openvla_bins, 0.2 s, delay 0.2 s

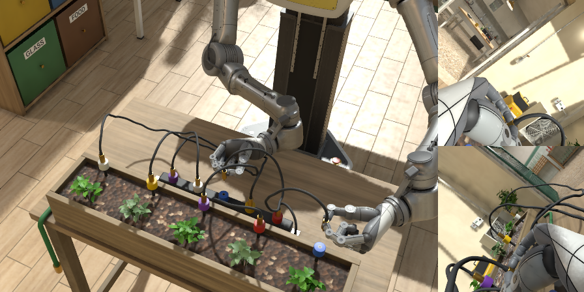R 13 68 1260, -35 68 -64, -94 -23 26, 0, tips 18 41 122, 19 62 122, 7 49 68, -11 47 60. L 212 154 1041, -98 -13 13, 19 -73 65, 0, tips 18 -41 121, 19 -62 122, 7 -49 68, -12 -47 60. Base. Camera 1097, 1 -69 -72

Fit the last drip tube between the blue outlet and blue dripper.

128 137 138 128 128 128 0 128 128 128 128 128 128 128 128 128 128 128 128 128 138 139 128 128 128 0 128 128 128 128 128 128 128 128 128 128 128 128 128 128 128
